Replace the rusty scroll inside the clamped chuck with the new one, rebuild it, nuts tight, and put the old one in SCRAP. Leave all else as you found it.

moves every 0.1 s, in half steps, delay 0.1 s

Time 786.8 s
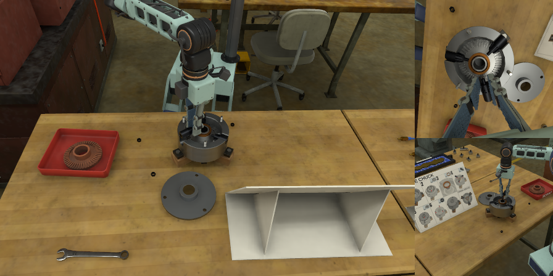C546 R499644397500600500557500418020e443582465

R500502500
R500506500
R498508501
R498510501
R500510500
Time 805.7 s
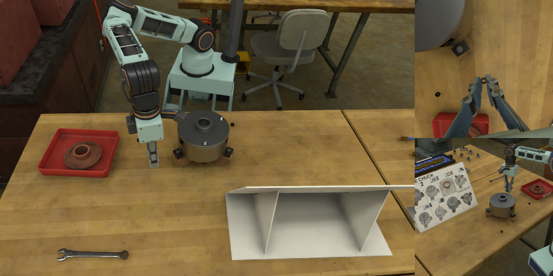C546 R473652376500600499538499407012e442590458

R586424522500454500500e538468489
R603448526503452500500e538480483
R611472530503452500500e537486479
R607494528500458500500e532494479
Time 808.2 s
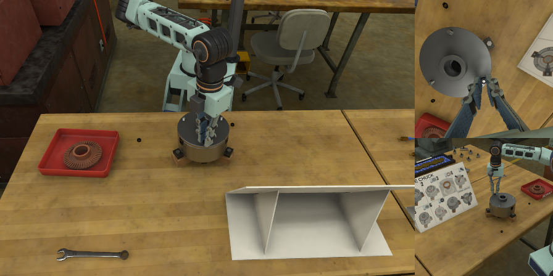C546 R507644385500600500557500418012e453583454

R500502500500606500500
R500502500500608500500e517470514
R500502500500608500500
R500502500500606500500
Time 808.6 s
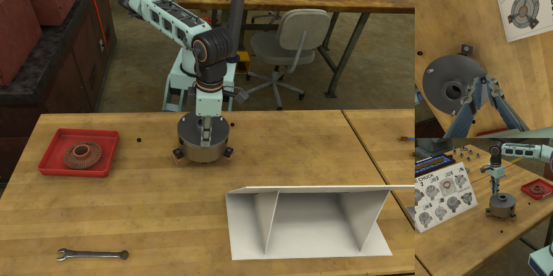C546 R507644385500600500491500400012e456578456

R500502500500606500500e522472513
R502502499500608500500
R502502499500606500500
R502502499500608500500e526474512
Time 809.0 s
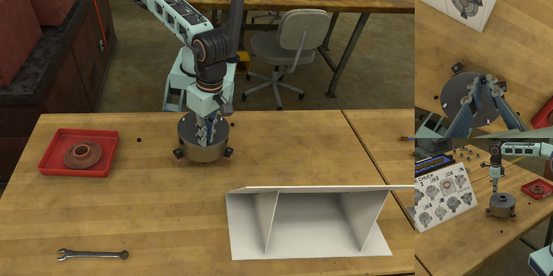C546 R507644385500600500422500437012e460572460

R500502497500606500500
R499502498500606500500
R499502498500606500500e527478511
R499502498500608500500
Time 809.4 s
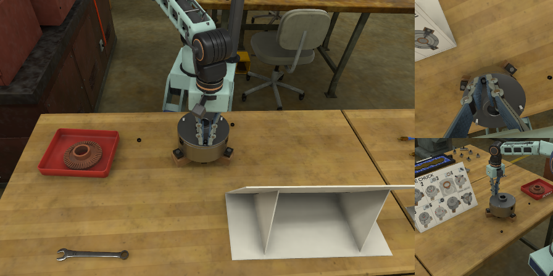C546 R507644385501600500402501522012e468565464

R499502498500606503500e529482510
R499502498500606503500
R499502498500606500500
R499502498500606500500e526486509
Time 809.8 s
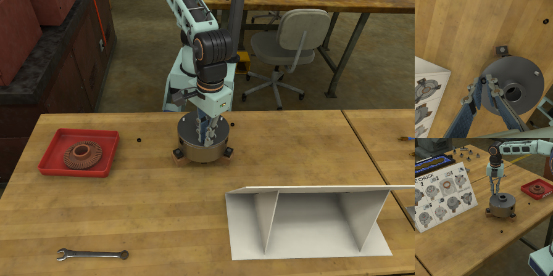C546 R508644385500600500440500580012e473562465

R499500498500606500500
R499500498498606501500
R499500498500606503500e524490506
R499500498500606500500
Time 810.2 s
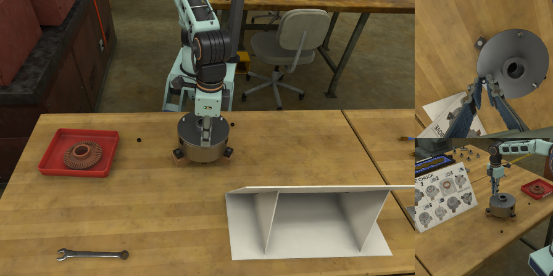C546 R508644385500600500515500599012e479559467

R499500498500608500500
R499500498500608500500
R500500500500598503510
R500500500500564503508
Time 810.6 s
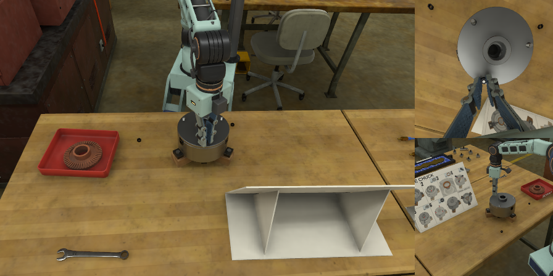C546 R507644385501600500582499558012e484557468

R500500500500526500500
hold
R500500500
hold
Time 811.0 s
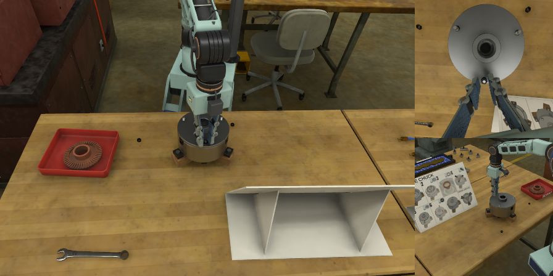C546 R507644385500600500592500540020e486556469

hold
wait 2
R500500500500454500500e483504496
R500500500500408500500
R497502500500390500500
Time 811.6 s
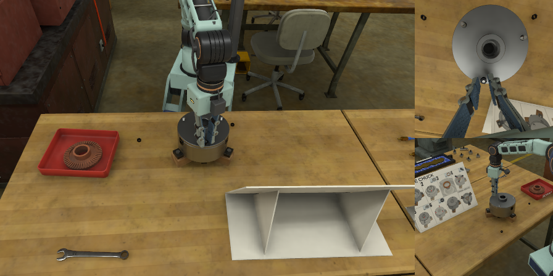C546 R507644385500600500580500560020e485557468

R501502502500390500500e475510492
R501500502500390500500
R500500500500388500500
R500502500500390500500e471514490
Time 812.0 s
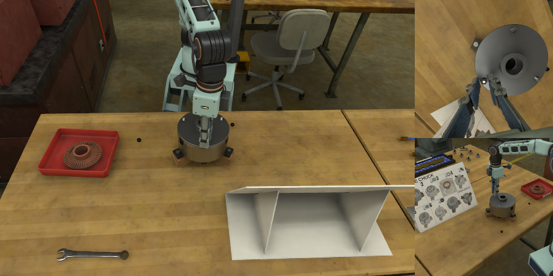C546 R507644385500600500499500600020e479559467

R500502500500390500500
R497500500501388502500
R500500500501390502500e471518488
R502502499500390500500
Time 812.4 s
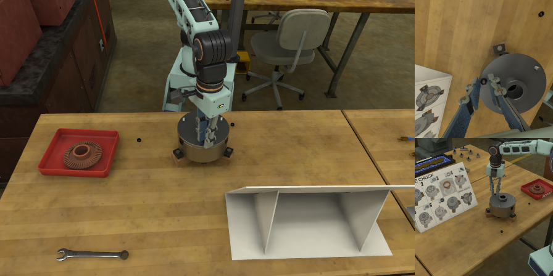C546 R507644385500600500425500567020e472562465

R500502500502390499500
R500500500500390500500e467524486
R500500500500390500500
R498500501500390500500
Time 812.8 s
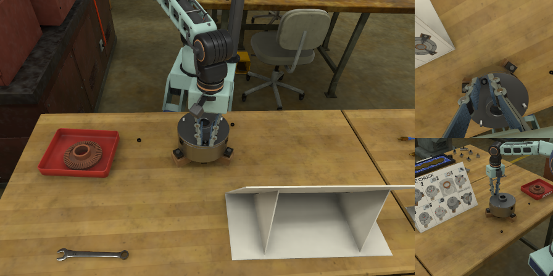C546 R507644385500600500400500490020e466567462

R500502500501390502500e472528482
R500502500501392502500
R500502500502390499500
R501500502500390500500e475534482
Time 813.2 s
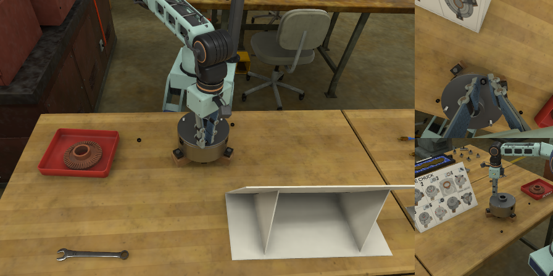C546 R507644385500600500440500420020e460573459

R500500500500390500500
R500502500501390502500
R500502500500390500500e482534481
R502502499500390500500
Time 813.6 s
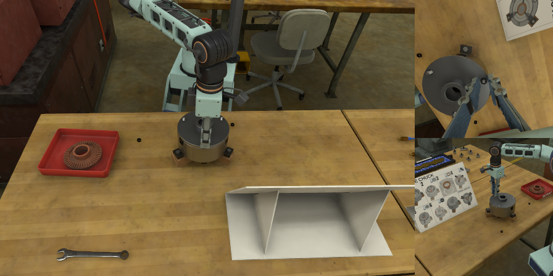C546 R508644385500600500519500402020e455580456

R497502500500392500500e483534483
R501500502500390500500
R500500500500398500488
R500500500500438500500e495520488
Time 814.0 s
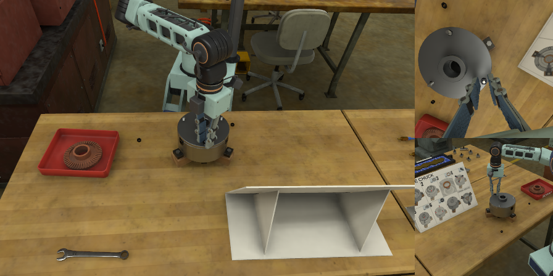C546 R507645385500600500579500438020e452585453

R500500500500488500500
R500500500501546502500
R500500500500590500500e512472511
R500500500500606500495
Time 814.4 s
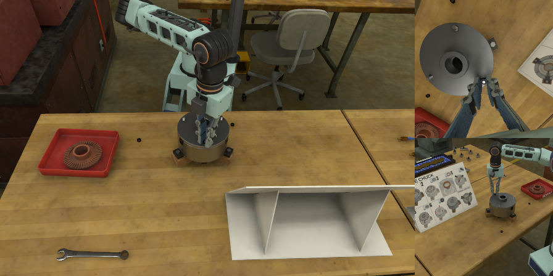C546 R507645385500600500575500433012e452586452

R500500500500610500500e514470514
R500500500500610500500
R500500500500610500500
R500500500500610503500e521468516
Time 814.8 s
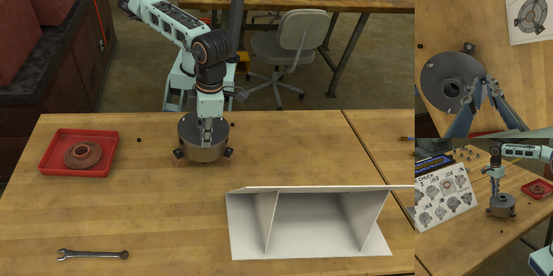C546 R507645385501600500492500400012e456577457

R500500500501610502500
R500500500500608500500
R500500500498610501500e524470516
R500500500498610501500
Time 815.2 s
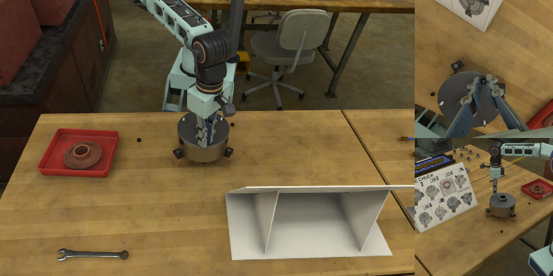C546 R507645385500600500428500431012e460572459

R500500500500610500500
R499500498500610500500e529476512
R499500498500608500500
R499500498500610500500e529478512
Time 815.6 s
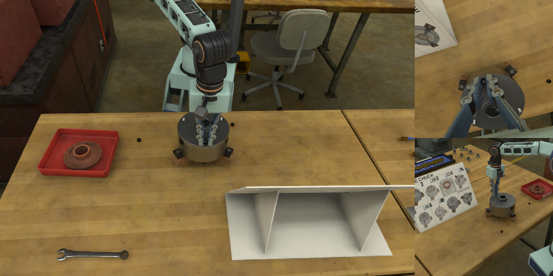C546 R507645385501600500401500516012e468565463

R499498498498612501500
R499498498498610501500e530480511
R499498498498610501500
R499498498500610500500
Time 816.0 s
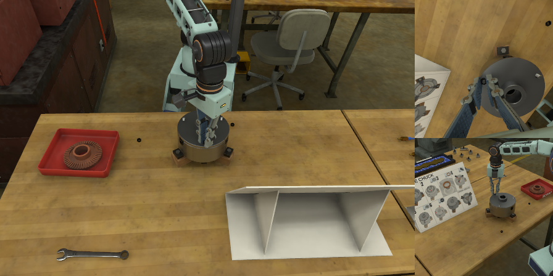C546 R507645385500600500437500578012e472562465

R499498498500610500500e526488507
R499498498500608500500
R499498498498608501500
R499498498500610503500e525490505
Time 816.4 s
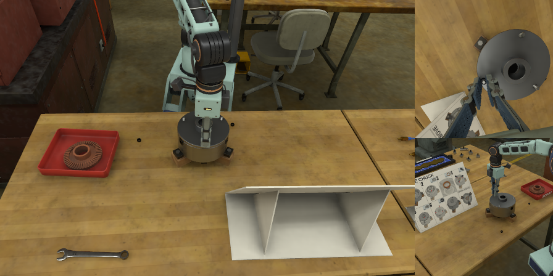C546 R507645385501600500515500599012e478559467

R499498498501610502500
R499498498500612500500
R500498500498602501510
R500498500498566501508
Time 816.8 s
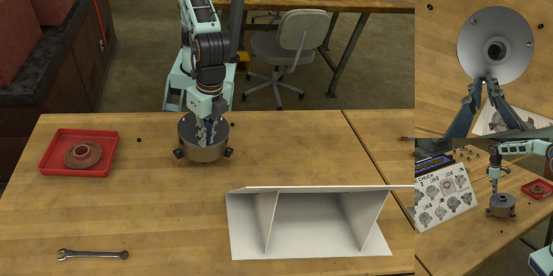C546 R507645385500600500587500549013e485557468

R500498500500526500500
R500500500500506500500
hold
hold
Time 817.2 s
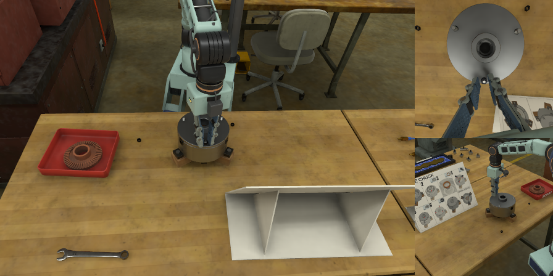C546 R507645385500600500592500538020e486556468

R500500500
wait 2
R500500500500458500500
R500502500500414500500
R498502501500398500500
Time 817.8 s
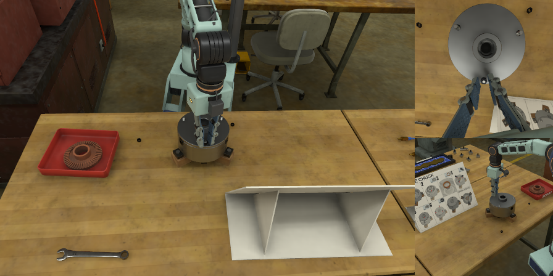C546 R507645385500600500582500557020e485557468

R500500500500396500500
R500500500500396500500
R500500500500394500500e475510492
R498500501501396502500
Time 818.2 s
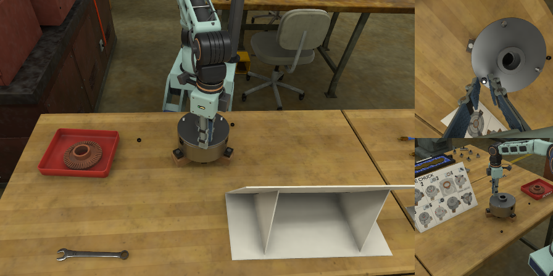C546 R507645385500600500518500598020e481558467

R500500500500396500500
R502502499500396500500e472512492
R500502500500398500500
R498502501500396500500
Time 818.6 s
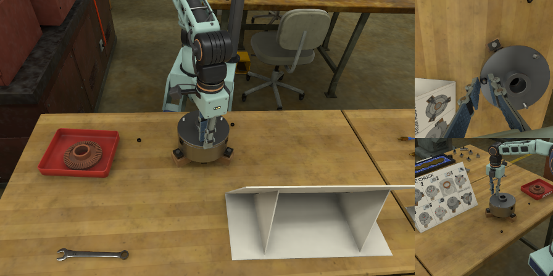C546 R508645385500600500452500588020e477560466

R498500501500396500500e471518490
R500500500501396502500
R499500498501398502500
R500500500500398500500e470520486
